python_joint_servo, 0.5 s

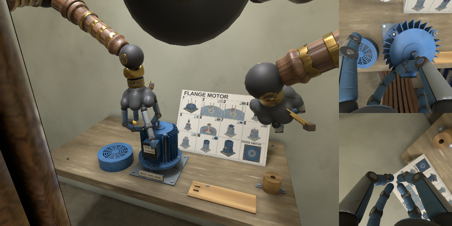R joints 73 104 -130 146 5 -75 11, 580 -413 288, 78 -26 -57, 12 95 -27, 19, tips 0 -19 179, 19 0 178, 0 19 178, -20 0 178. L joints 29 103 -120 129 77 -57 -124, 490 55 193, 6 -5 -100, 70 -71 8, 8, tips 0 13 163, 119 0 176, 1 -15 162, -118 0 177. Torso joints 416. Base. Camera -138 -316 569, 85 35 -39, 37 -93 -2
right.servo_j([1.274, 1.809, -2.270, 2.544, 0.082, -1.313, 0.191])
right.gripper.move(0.019)
right.move_thumb(0.000, -0.019, 0.179)
right.move_index(0.019, 0.000, 0.178)
right.move_middle(0.000, 0.019, 0.178)
right.move_ring(-0.020, 0.000, 0.178)
left.servo_j([0.512, 1.797, -2.086, 2.251, 1.340, -0.988, -2.166])
left.gripper.move(0.008)
left.move_thumb(0.000, 0.013, 0.163)
left.move_index(0.119, 0.000, 0.176)
left.move_middle(0.001, -0.015, 0.162)
left.move_ring(-0.118, 0.000, 0.177)
torso.move(0.416)
base.move(0.000, 0.000, 0.000)

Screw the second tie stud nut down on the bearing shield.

right.servo_j([1.275, 1.810, -2.270, 2.545, 0.082, -1.312, 0.191])
left.servo_j([0.649, 1.670, -2.011, 2.288, 1.237, -1.028, -1.238])
left.gripper.move(0.014)
left.move_thumb(0.000, 0.016, 0.163)
left.move_index(0.136, 0.000, 0.166)
left.move_middle(0.000, -0.017, 0.162)
left.move_ring(-0.134, 0.000, 0.167)
